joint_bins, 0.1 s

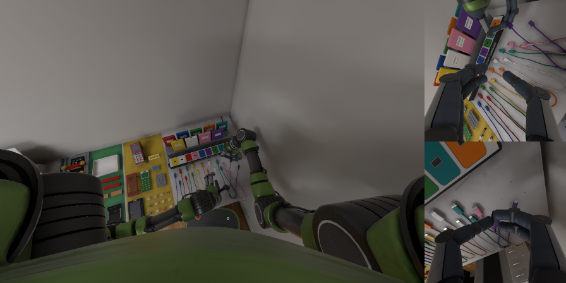R joints -11 5 84 35 -87 107, 455 -95 65, -15 -10 -98, -7 -99 11, 2, tips 0 -10 129, 12 6 130, -12 12 130. L joints -65 -29 122 -5 -68 88, 302 5 158, 78 -1 -63, -53 -54 -65, 26, tips 0 22 145, 12 -21 146, -12 -21 146. Torso joints 816. Base. Head 3 62. Camera 97 4 953, 47 2 -88, 5 -100 0

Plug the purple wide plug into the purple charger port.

125 129 126 137 121 137 1 128 128 128 128 128 128 128 127 128 128 128 128 128 128 128 53 128 128 128 128 128 128 128 128 128 128 128 128 128 128 128
